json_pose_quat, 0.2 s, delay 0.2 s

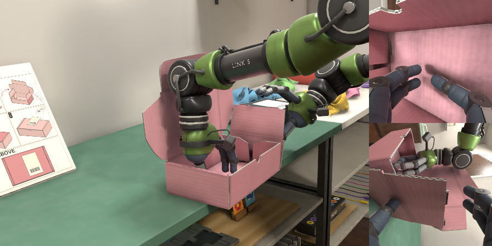R 435 -83 936, 53 85 2, 0 -2 100, 99, tips 0 -58 146, 12 58 147, -12 58 147. L 478 76 838, -19 -52 -83, 15 82 -55, 14, tips 0 9 140, 12 -22 147, -12 -22 147. Base. Camera 112 851 1189, 49 -83 -26, -87 -49 -6
{"right": {"position": [0.435, -0.083, 0.936], "rotation": [0.193, 0.198, 0.672, 0.687], "gripper": 0.099, "thumb": [0.000, -0.058, 0.146], "index": [0.012, 0.058, 0.147], "middle": [-0.012, 0.058, 0.147]}, "left": {"position": [0.478, 0.076, 0.838], "rotation": [0.072, -0.102, -0.951, 0.281], "gripper": 0.014, "thumb": [0.000, 0.009, 0.140], "index": [0.012, -0.022, 0.147], "middle": [-0.012, -0.022, 0.147]}, "base": [0.000, 0.000, 0.000]}

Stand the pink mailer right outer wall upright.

{"right": {"position": [0.436, -0.079, 0.936], "rotation": [0.186, 0.203, 0.620, 0.734], "thumb": [0.000, -0.058, 0.147], "index": [0.012, 0.059, 0.147], "middle": [-0.012, 0.059, 0.147]}, "left": {"position": [0.475, 0.078, 0.832], "rotation": [0.080, -0.103, -0.943, 0.305], "gripper": 0.053, "thumb": [0.000, 0.049, 0.148], "index": [0.012, -0.023, 0.147], "middle": [-0.012, -0.023, 0.147]}}
